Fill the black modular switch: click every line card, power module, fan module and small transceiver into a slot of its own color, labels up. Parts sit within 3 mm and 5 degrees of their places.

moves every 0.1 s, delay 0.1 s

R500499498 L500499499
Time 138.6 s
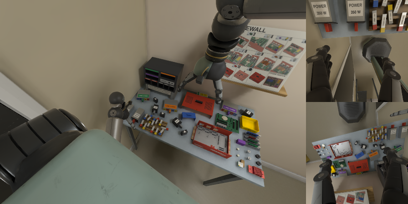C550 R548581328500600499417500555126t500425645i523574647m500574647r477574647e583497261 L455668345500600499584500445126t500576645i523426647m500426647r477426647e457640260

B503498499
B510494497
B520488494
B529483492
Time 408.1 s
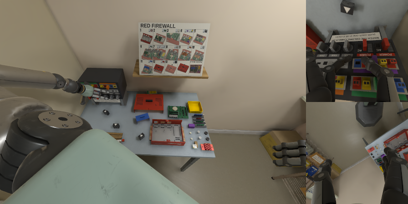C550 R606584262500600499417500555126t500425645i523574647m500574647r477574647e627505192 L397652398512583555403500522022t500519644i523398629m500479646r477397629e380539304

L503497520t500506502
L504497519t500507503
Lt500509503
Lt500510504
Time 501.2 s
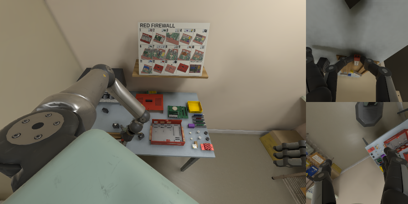C550 R605584262500600499417500555126t500425645i523574647m500574647r477574647e627505191 L451696326450587500507504400013t500516645i523397629m500485647r477401632e447577350

Lt500496498i500504504m500509496r500499499
Lt500492497i500506505m500513494r500503502
Lt500492497i500506505r500505504
Lt500491497i500506505r500506504
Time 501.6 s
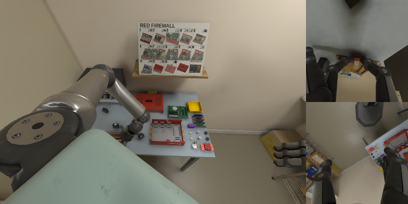C550 R605584262500600499417500555126t500425645i523574647m500574647r477574647e627505191 L451696327450587500507504400011t500516645i523400631m500487646r477403634e447577350

Li500506505r500504502
L500497499i500507505r500502501
L500488498i500507505m500512495
L499479496
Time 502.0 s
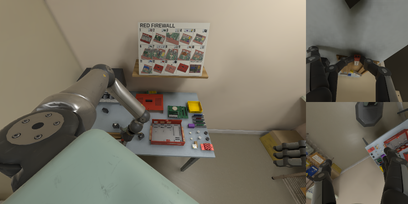C550 R605584262500600499417500555126t500425645i523574647m500574647r477574647e627505191 L451695326450587500507504400010t500515644i523408638m500487646r477414642e446576350

L498474487500499500500i500505503r500496498
L498473479500497500500
L497478483501492500500
L495482493503485499500i500503501
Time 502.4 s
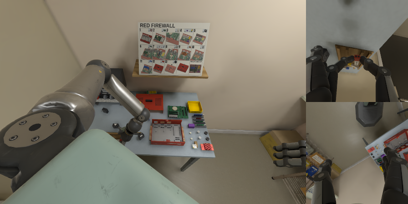C550 R605584262500600499417500555126t500425645i523574647m500574647r477574647e627505191 L450684321450587499510504401010t500515644i523414642m500487646r477412641e442571351

L493486505505476498500i500503501r500501500
L490488513506470497500i500503502
L489488517506466497500i500505502r500502501
L489487517506465497500i500504502r500504502
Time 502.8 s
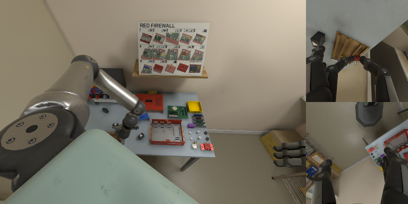C550 R605584262500600499417500555126t500425645i523574647m500574647r477574647e626505191 L448679323455589490540510409010t500515644i523417643m500487646r477413641e430566349

L489487517507464497500i500502501r500505503
L490488516507465497500i500502501
L490487516507465497500
L489487516507465497500
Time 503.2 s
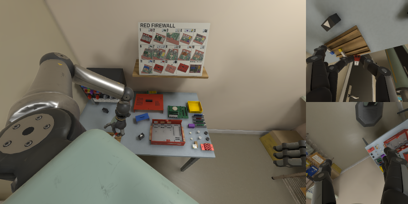C550 R605583262500600499417500555126t500425645i523574647m500574647r477574647e627505191 L444674330468592477581514444010t500515644i523420645m500487646r477417643e411560340

L489487516507465497500
L489487516507465497500
L489487517507464497500
L489487515507465497500
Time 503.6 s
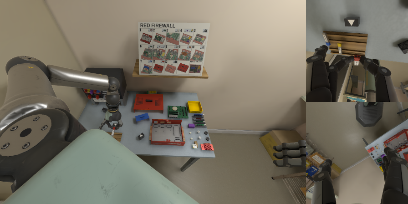C550 R605583262500600499417500555126t500425645i523574647m500574647r477574647e627505191 L439668338486596475599513495010t500515644i523422645m500487646r477418644e395558328

L489487515507465497500
L490487515506464496500
L490487516506464496500
L490487516505465496500
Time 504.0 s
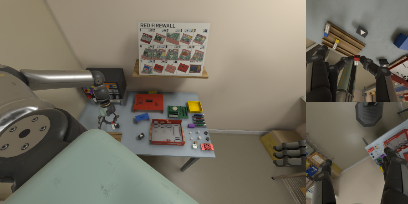C550 R605583262500600499417500555126t500425645i523574647m500574647r477574647e627505191 L435663346503598482588506548010t500515644i523422645m500487646r477418644e385557315

L489487515504465495500e485505472
L490487515504465495500e486507471
L490487515504464494500
L489487515503464494500
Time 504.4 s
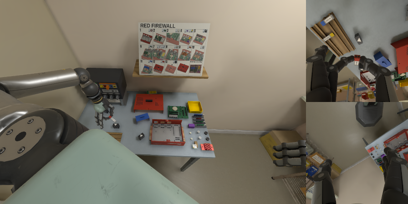C550 R605584262500600499417500555126t500425645i523574647m500574647r477574647e627505191 L430657354519598496545495589010t500515644i523422645m500487646r477418644e376559299

L490487514502465493500
L491487515502464493500e493510476
L491487515503464493500e494512476
L491487515503465493500e495511477
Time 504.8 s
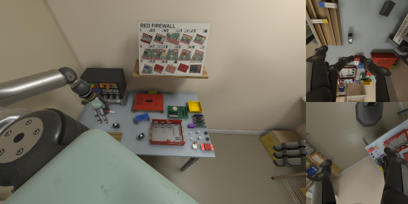C550 R606584262500600499417500555126t500425645i523574647m500574647r477574647e627505192 L426652361526596510498490600010t500515644i523422645m500487646r477418644e374562291

L490487514502465493500e496510478
L491487514502464492500e498510482
L491488515502464493500e499510486
L491488515502464493500e500510489
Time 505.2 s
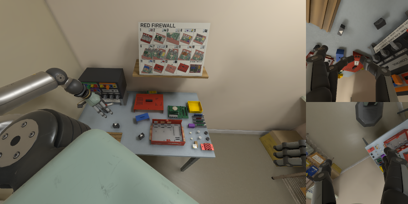C550 R606583262500600499417500555126t500425645i523574647m500574647r477574647e627505192 L421646369526592530441491580010t500515644i523422645m500487646r477418644e372567280

L492487515503465493500e501509493
L492487515503464493500e501508496
L492487514502465493500e501506501
L493488513502468493500e502503506
